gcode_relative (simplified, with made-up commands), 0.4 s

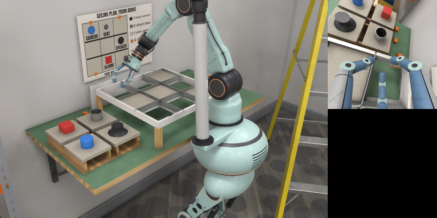R 476 195 203, 8 66 -75, 98 -17 -4, 41, tips 0 -29 147, 24 14 147, -25 14 146. Base. Camera -813 1132 891, 64 -61 -47, -69 -72 0

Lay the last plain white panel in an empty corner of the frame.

G91 G1 X26.3 Y-1.6 Z1.0 A-12.8 B-16.7 C23.9 S40.8
